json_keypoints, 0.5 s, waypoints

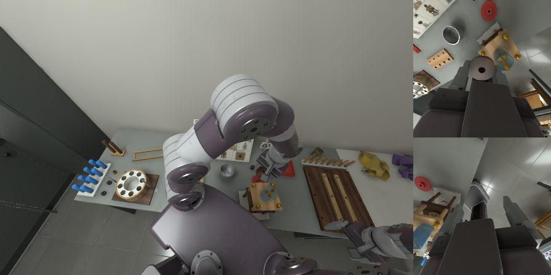R 308 -354 316, -1 0 -100, -39 -92 0, 92. L 331 -2 389, 1 1 -100, -19 -98 -1, 54. Base. Head 39 54. Camera -2 44 972, 45 36 -81, 63 -78 0
{"right": {"points": [309.0, -354.7, 435.9, 330.0, -302.5, 316.0, 286.6, -406.0, 315.9]}, "left": {"points": [329.6, -2.4, 508.6, 324.3, -37.8, 388.3, 338.0, 34.7, 389.0]}, "base": [0.0, 0.0, 0.000], "head": [0.676, 0.951]}

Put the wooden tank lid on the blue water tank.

{"right": {"points": [309.2, -355.0, 435.8, 330.2, -302.9, 315.8, 286.7, -406.4, 315.8]}, "left": {"points": [336.3, -49.3, 507.7, 329.6, -80.6, 387.8, 343.4, -18.4, 387.7]}, "base": [0.2, 0.0, 0.000], "head": [0.674, 0.952]}
